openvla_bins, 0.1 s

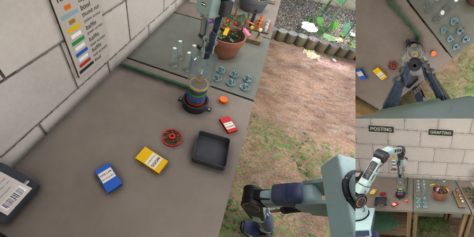R 96 -233 696, -7 63 77, 78 -45 44, 33. Base. Camera 666, 8 -62 -78

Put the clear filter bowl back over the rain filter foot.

127 133 134 128 128 128 42 128 128 128
